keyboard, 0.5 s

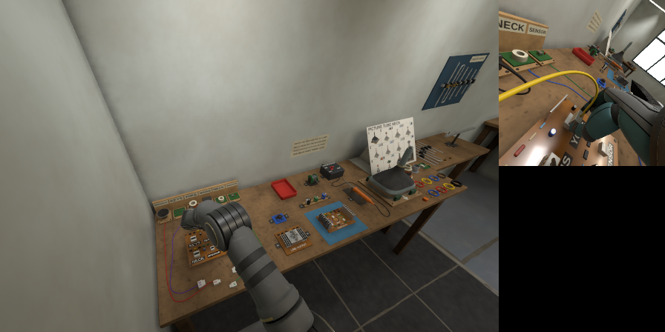R -123 745 551, -2 98 20, 91 -6 41, 7, tips 14 27 104, 13 55 105, 5 38 52. Base. Camera 1543, 0 59 81, 100 0 0

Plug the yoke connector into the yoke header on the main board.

> f1 k3 l1 x7
